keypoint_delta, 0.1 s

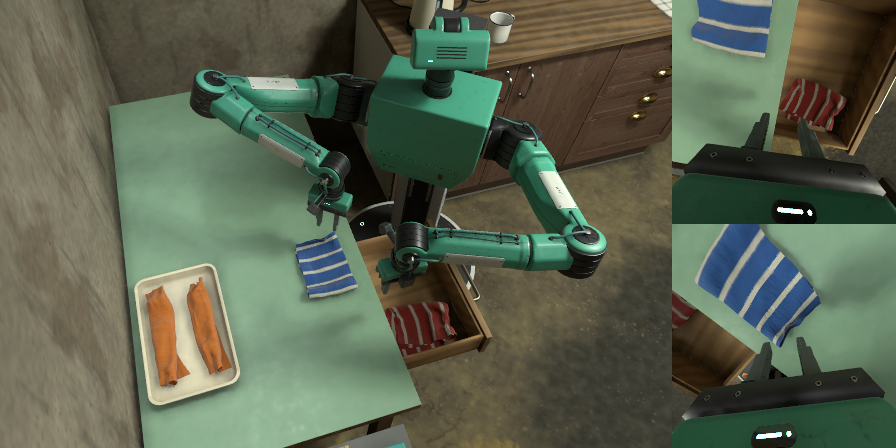R 4 1248 935, -6 100 -7, -94 -3 34, 37. L 174 1212 713, -7 100 5, 95 5 31, 42. Base. Camera 2139, 2 80 60, 100 -2 0

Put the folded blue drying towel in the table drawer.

R506503499505501506491498490 L473510522495501506495499506 B500500500
